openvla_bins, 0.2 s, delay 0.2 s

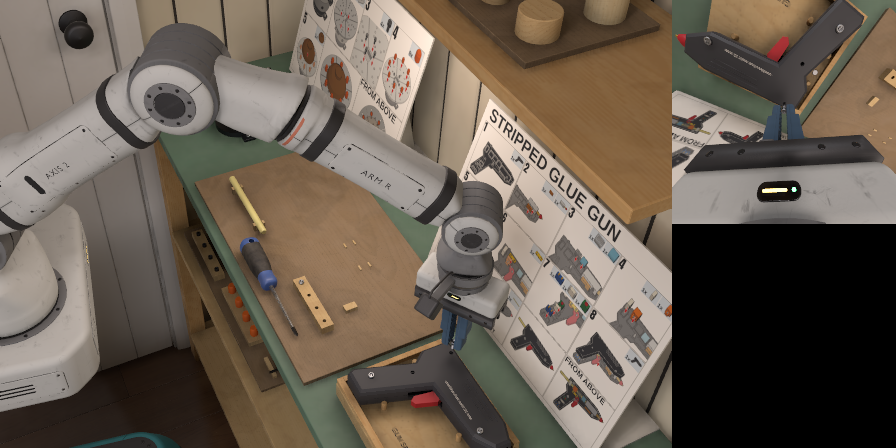R 161 154 1193, 0 72 70, -85 -37 38, 7. Base. Camera 1035, 0 -72 -69

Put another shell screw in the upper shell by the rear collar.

128 131 131 128 128 128 0 128 128 128
